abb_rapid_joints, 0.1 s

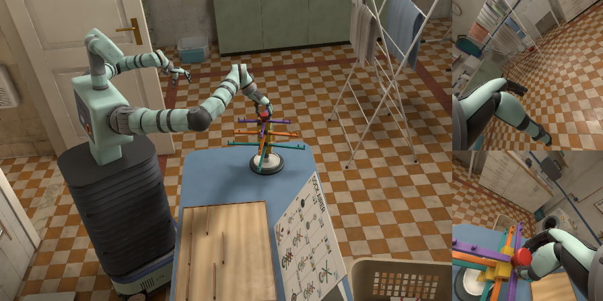R joints 87 78 -64 88 107 -126 138, 565 -436 265, 0 1 -100, 37 -93 -1, 29, tips 11 18 104, 20 60 105, 5 60 105. L joints 49 65 -32 122 80 -102 88, 505 241 151, 0 0 -100, -100 0 0, 81, tips 13 10 103, 18 -89 104, 3 -90 105. Torso joints 224. Base. Camera -259 -1679 1256, 36 71 -61, 85 -52 -10
T_ROB_R: MoveAbsJ [86.8,77.5,-63.9,87.5,106.6,-126.3,137.6], vmax, fine, tool0;
T_ROB_R: g_MoveTo 28.9;
T_ROB_R: Set_thumb [10.9,18.5,104.2];
T_ROB_R: Set_index [20.2,60.4,105.2];
T_ROB_R: Set_middle [4.9,59.6,105.1];
T_ROB_L: MoveAbsJ [48.9,64.7,-32.3,121.7,80.2,-101.7,87.8], vmax, fine, tool0;
T_ROB_L: g_MoveTo 80.6;
T_ROB_L: Set_thumb [12.7,10.3,103.3];
T_ROB_L: Set_index [17.8,-89.0,104.3];
T_ROB_L: Set_middle [3.5,-89.5,105.2];
Set_torso [223.5];
Set_base [0.0,0.0,0.0];

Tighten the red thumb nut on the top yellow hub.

T_ROB_R: MoveAbsJ [99.8,70.6,-82.2,75.5,123.8,-139.1,166.1], vmax, fine, tool0;
T_ROB_R: g_MoveTo 13.6;
T_ROB_R: Set_thumb [15.9,34.9,100.6];
T_ROB_R: Set_index [19.2,51.7,103.6];
T_ROB_R: Set_middle [4.9,51.9,103.1];
T_ROB_L: MoveAbsJ [49.1,64.7,-32.2,121.5,80.4,-101.7,87.7], vmax, fine, tool0;
Set_torso [222.5];
Set_base [0.1,0.0,0.0];
